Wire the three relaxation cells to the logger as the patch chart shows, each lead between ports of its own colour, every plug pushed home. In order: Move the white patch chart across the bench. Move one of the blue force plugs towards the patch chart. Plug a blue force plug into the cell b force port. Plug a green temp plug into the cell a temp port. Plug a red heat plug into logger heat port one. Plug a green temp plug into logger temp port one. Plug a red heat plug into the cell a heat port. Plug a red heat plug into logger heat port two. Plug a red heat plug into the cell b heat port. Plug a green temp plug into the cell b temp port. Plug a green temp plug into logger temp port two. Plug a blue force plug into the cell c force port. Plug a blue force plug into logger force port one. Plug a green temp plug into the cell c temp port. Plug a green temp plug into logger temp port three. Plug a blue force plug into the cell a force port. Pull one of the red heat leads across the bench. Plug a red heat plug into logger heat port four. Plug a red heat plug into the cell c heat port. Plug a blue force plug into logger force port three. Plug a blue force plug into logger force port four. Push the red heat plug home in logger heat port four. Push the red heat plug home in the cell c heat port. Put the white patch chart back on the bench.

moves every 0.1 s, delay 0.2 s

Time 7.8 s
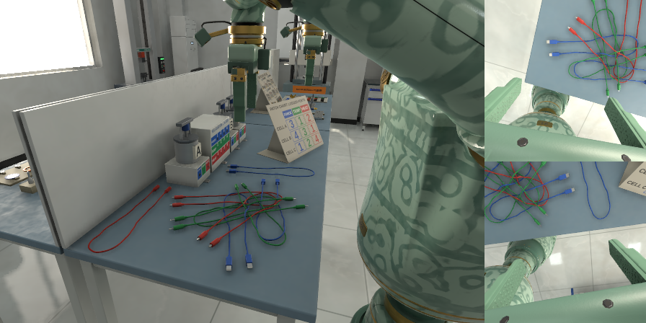C523 R553522472500600500522500598110e625457477 L503528391499600499521501598110e512474319

hold
B500499500
B501495499
B502490499
B502485498
B503480498
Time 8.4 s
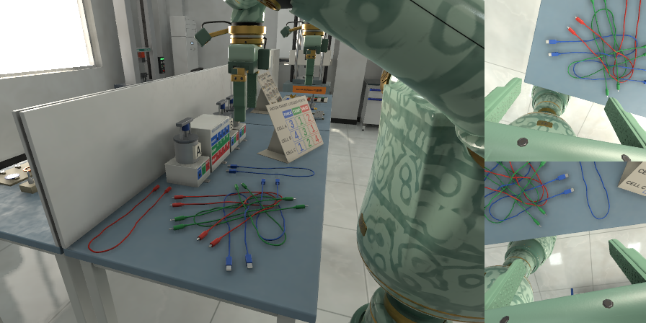C523 R554522473500600500522500597110e626457478 L503528392499600499521501598110e512474320

R501500501 B504476497
B504472497
B504467496
B505463495
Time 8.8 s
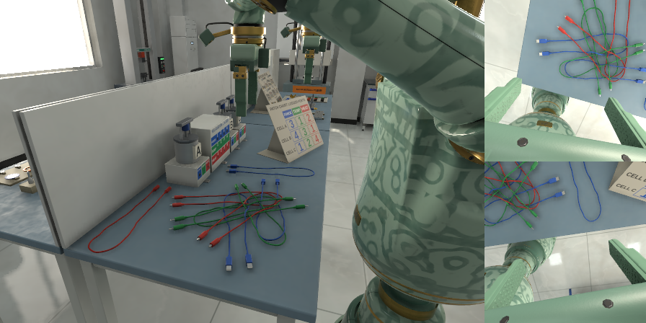C523 R555522484500600500523500597110e627457486 L504528403500600499522501598110e512474329

B506459495
L501499501 B507456495
B507452495
B507450494
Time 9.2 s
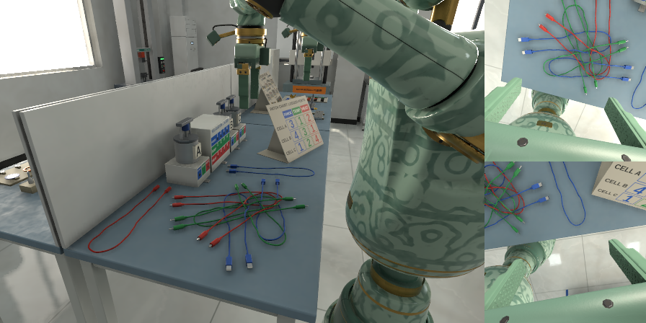C523 R558522501500600500524500597110e630457502 L506528421500600499523501597110e513474346

B507448494
B508447494
B508445493
B508444493
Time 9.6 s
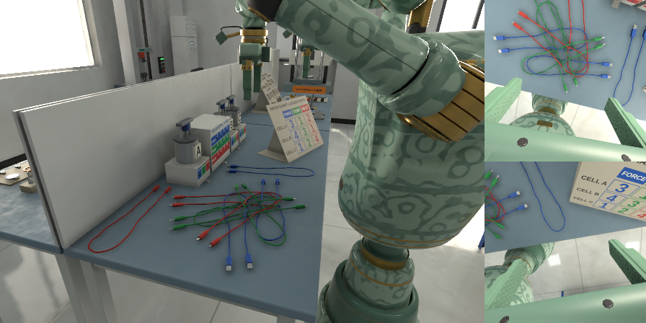C523 R562522524500600500526500597110e634457523 L509528445499600499525501597110e514474370

B508443493
B508443493
B508443494
B508445494
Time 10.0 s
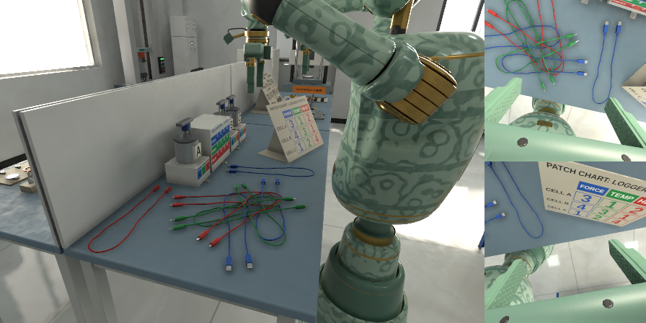C523 R567522550500600500528500596110e639457547 L512528472500600499527501596110e516474396

B508446493
B508447493
B507449494
B507452495
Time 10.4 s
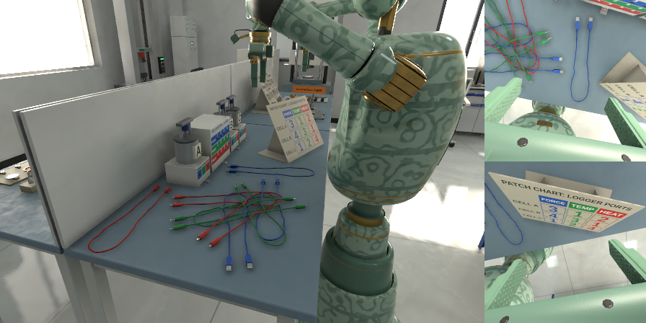C523 R573522575500600500530500595110e644457570 L516528498499600499529501596110e518474422

B507455495
B506458495
B505462495
B505466496
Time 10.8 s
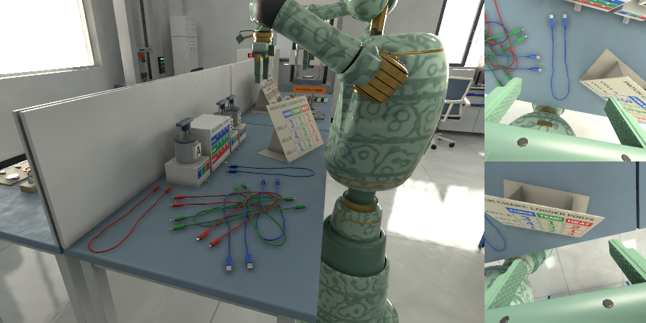C523 R578522596500600500532500595110e649457591 L520528520499600499531501595110e521474445

B504470496
B504474497
B503479498
B502484498
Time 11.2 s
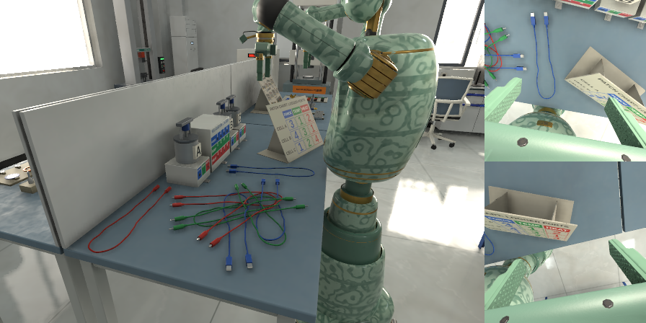C523 R582522611500600500533500594110e653457606 L523528536499600499532501595110e523474462

B502488498
B501493499
hold
hold
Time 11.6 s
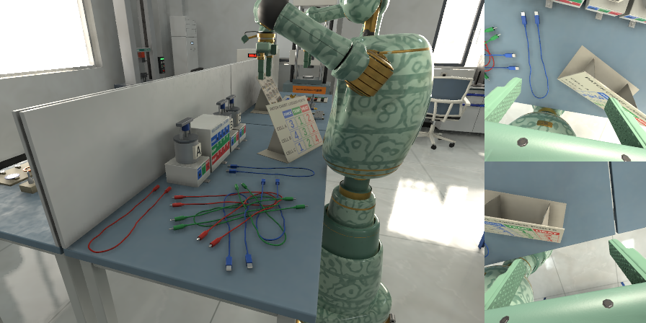C523 R583522618500600500533500594110e655457613 L524528543499600499532501595110e524474470

hold
hold
hold
hold
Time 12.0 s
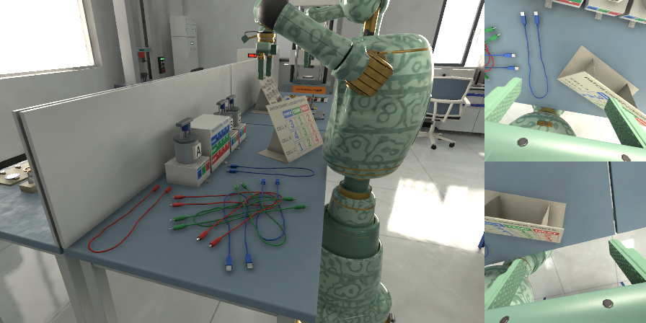C523 R583522617500600500533500594110e655457614 L524528542499600499532501595110e524474470

R499500500500500501500
R497501502501501502500
R494502505502502503500
R491503507502502505500
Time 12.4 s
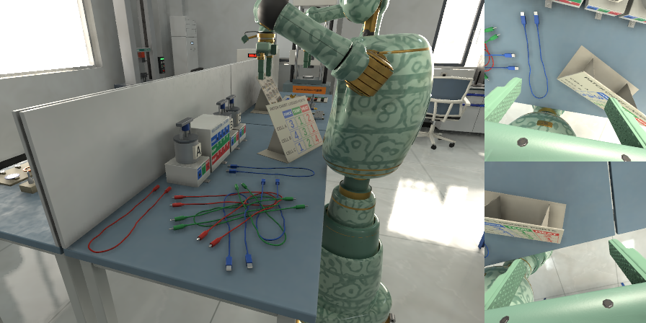C523 R583522618499600500533500594110e655457614 L524528542499600499532501595110e524474470

R488504509502502507500
R486505511503503509500
R482505513503504511500
R479505514503504513500e503516514
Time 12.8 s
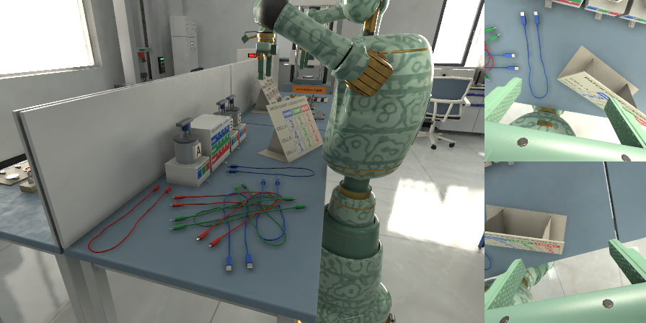C523 R579524621491600503537500593110e655459616 L524528543499600499532501595110e524474470

R475505515504504515500e503519516
R472503515504504517500
R469502514503503518500
R466500513503502520500
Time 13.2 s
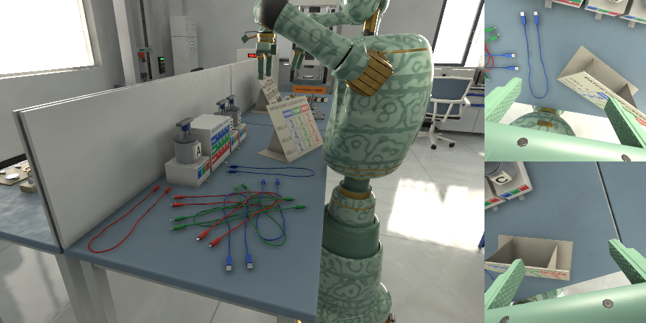C523 R569527628472596509542504591110e656466622 L524528543499600499532501595110e524474470

R463497512502502523500
R461493509501501525500
R460490504500499526500
R459486499500497527500
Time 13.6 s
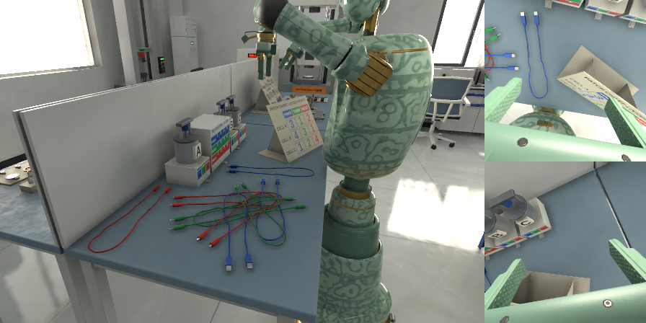C523 R554526633445583513542514589110e656475628 L524528543499600499532501595110e524474470

R460482493499495528500e495534516
R462478487497493530500e494533514
R466475480496491530500e493535513
R472471473496488530500e492538512
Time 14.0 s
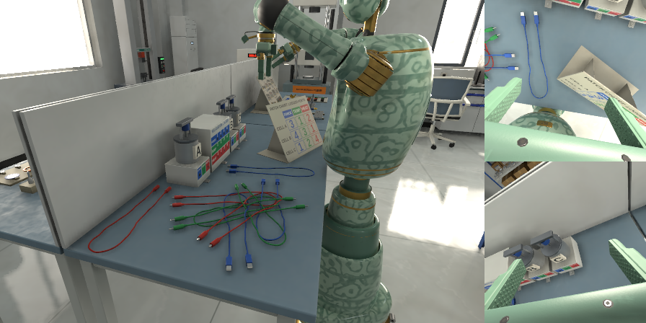C523 R536520633417555508529530591110e654488636 L524528543499600499532501595110e524474470

R477469466496485530500e488537510
R484467460496482529500e487538509
R493468456496480528500
R501467453498478527500
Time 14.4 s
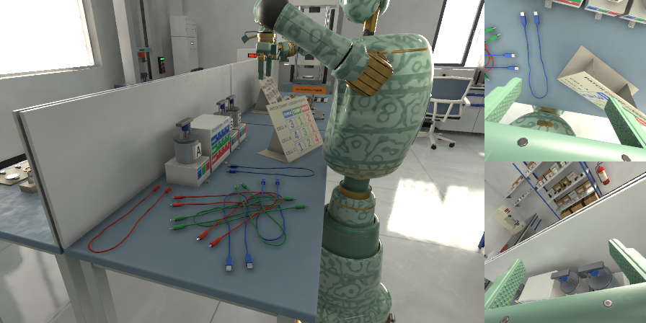C523 R525508621402515488495542591110e650503641 L524528543499600499532501595110e524474470

R510471452499476525500e483531502
R517476453501474522500e486527502
R523484455504473518500e486523501
R528492457506473513500e488519500
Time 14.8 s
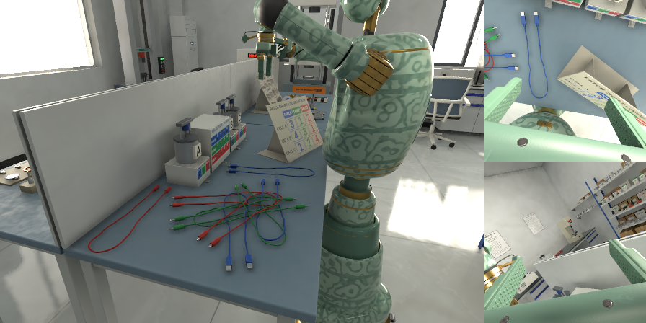C523 R527495601413478457451535580110e644517643 L524528543499600499532501595110e524474470

R530502461509473509500e490515500
R531513466513474504500e489512499
R529522473516476500500e489510499
R526531479518478495500e490507500
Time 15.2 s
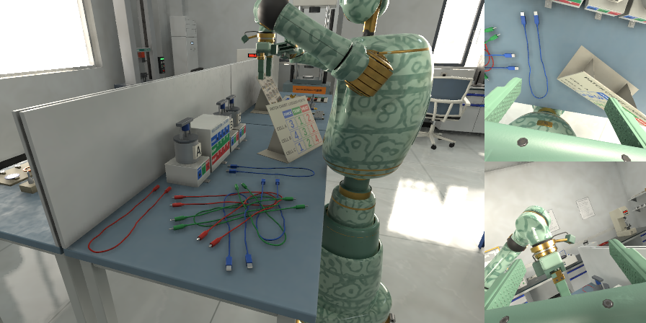C523 R538494584441472424419516557110e639525643 L524528543499600499532501595110e524474470

R523537485519480491500e489508500
R520541491520483488500e488509499
R517543498521487486500e489507499
R514542504521490484500e490505500
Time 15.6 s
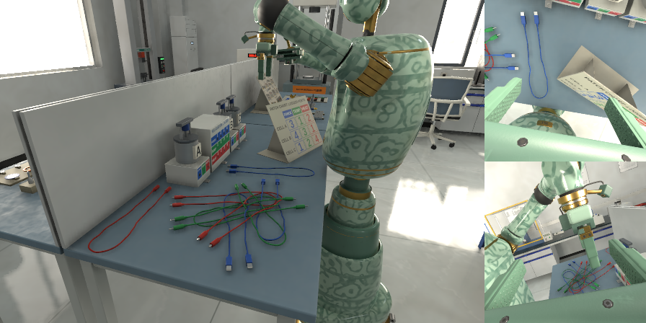C523 R549507576467498406406512533110e635529643 L524528543499600499532501595110e524474470

R511541509521494483500e491503500
R509538512520497482500e490504499
R508534514519499482500e490505499
R507530516518501483500e490504499
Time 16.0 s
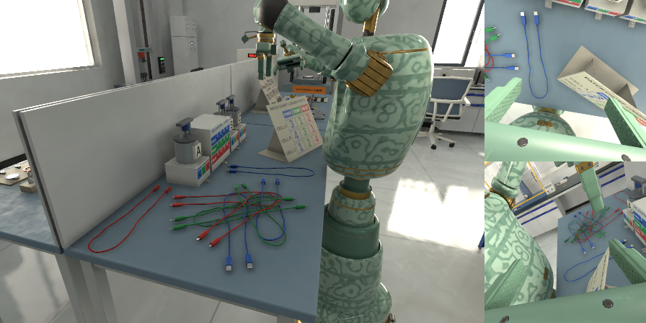C523 R554526578482532407407526527110e631532642 L524528543499600499532501595110e524474470

R505527517516503484500e491503499
R504523517515504484500e492503499
R504519516513505486500e492502499
R503515514512505488500e493502499
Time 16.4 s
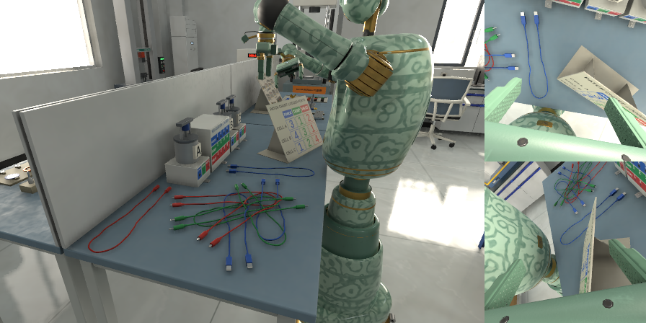C523 R557538585491557418417541537110e628534642 L524528543499600499532501595110e524474470

R503512513510506489500e494502499
R502509511508505490500e495501500
R502507509507504492500e496500500
R501505506505504495500e497500500
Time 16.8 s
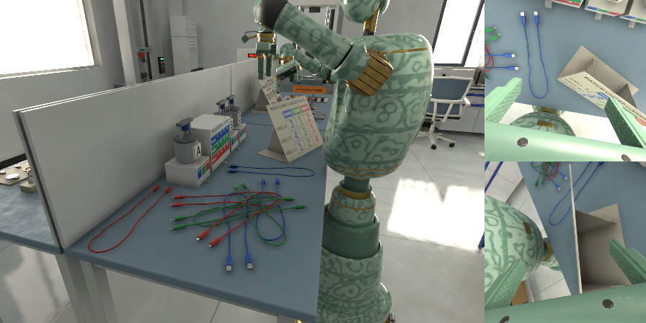C523 R558545591497570429428548551110e625535641 L524528543499600499532501595110e524474470

R501503504503503496500e498501500
R501502502502501498500
hold
R501500500
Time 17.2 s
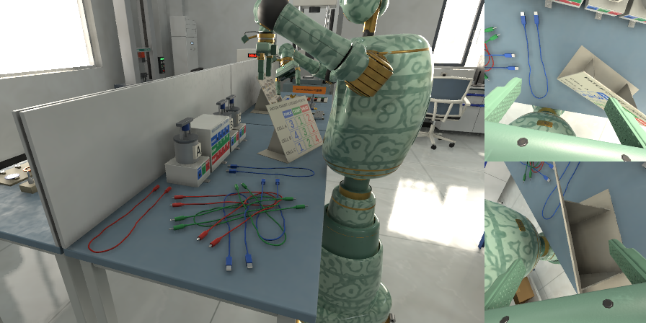C523 R558547594499575433435550557110e624535641 L524528543499600499532501595110e524474470

hold
hold
R501503497500500500460
R501508494500500500460
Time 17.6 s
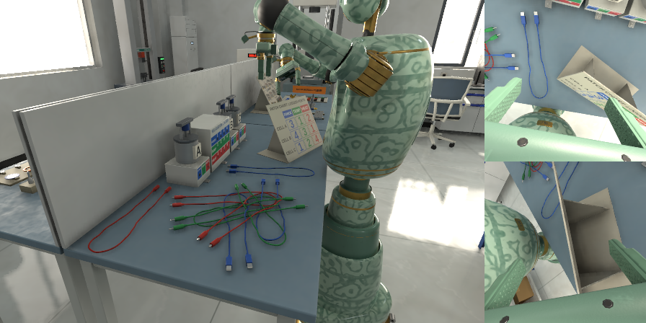C523 R559547594499575434435550557110e624535642 L524528543499600499532501595110e524474470

R502515490500500500460
R503521487
R503522485
R502521484
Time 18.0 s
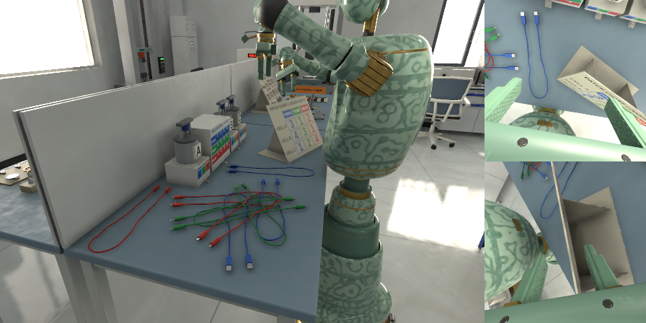C523 R559552591499575434435550557050e625537641 L524528543499600499532501595110e524474470

R501519484
R501517484
R500512488
R500508492
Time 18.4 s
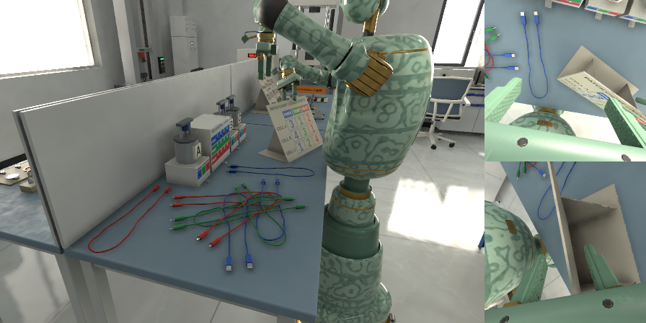C523 R560561584499575434435550557050e626542639 L524528543499600499532501595110e524474470

hold
R501501499
hold
hold
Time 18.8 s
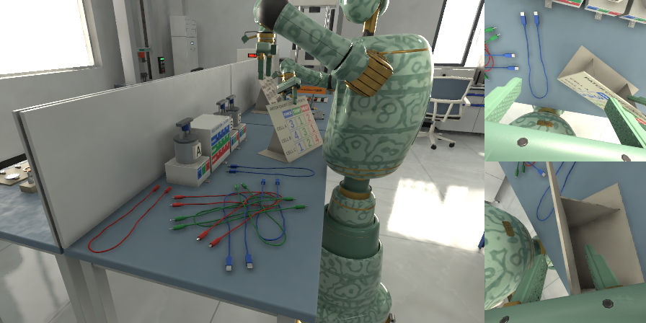C523 R560564581499575434435550557050e626544638 L524528543499600499532501595110e524474470

R500499500500500500460
R500499500500500500460
R500500500500500500460
R500500499500500500489
hold
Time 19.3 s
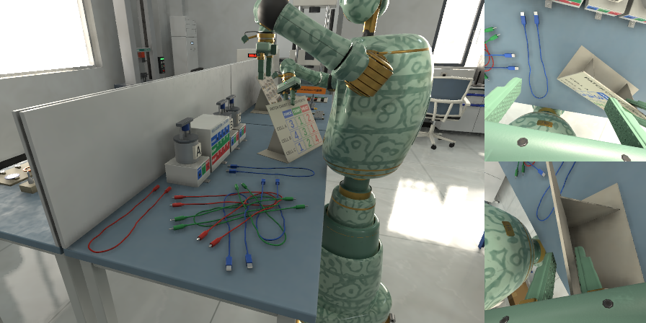C523 R560564581499575434435550557011e626544638 L524528543499600499532501595110e524474470

hold
hold
R500495500
R501491501
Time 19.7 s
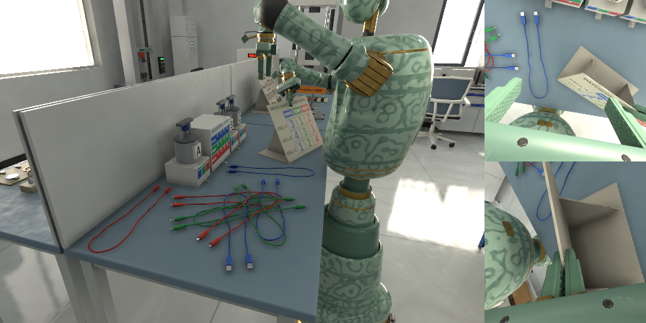C523 R560565581500575434435550557003e625544638 L524528543499600499532501595110e524474470

R502485506500502500500
R504480514500505499500
R507479526500509500500
R510481536499513500500e535476506
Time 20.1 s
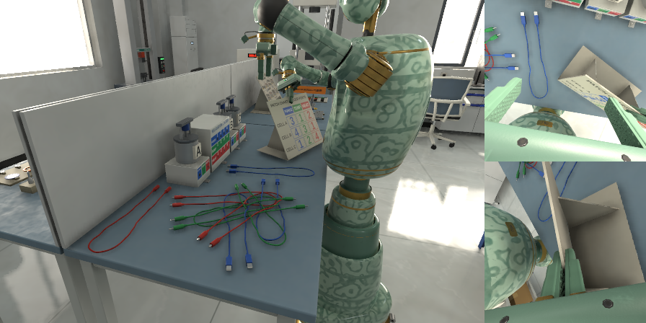C523 R560560583498575434436550559003e626543639 L524528543499600499532501595110e524474470

R512487540499514500500e540471504
R511492541500514499500e535476501
R511495543501514499500e528498495
R512497549501516499500e524516490
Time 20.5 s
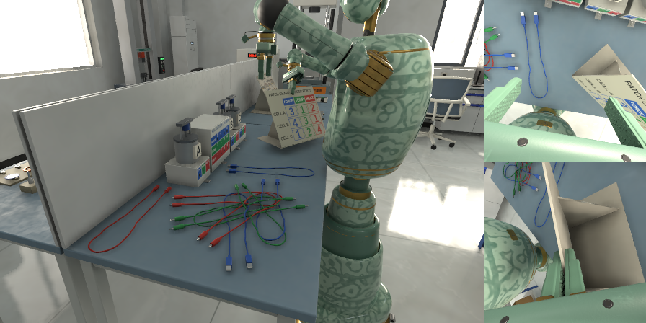C523 R564553599485574435448550569003e639533641 L524528543499600499532501595110e524474470

R514499554500518499500
R515500555499519499500
R515501555500519500500
R514502554500519500500
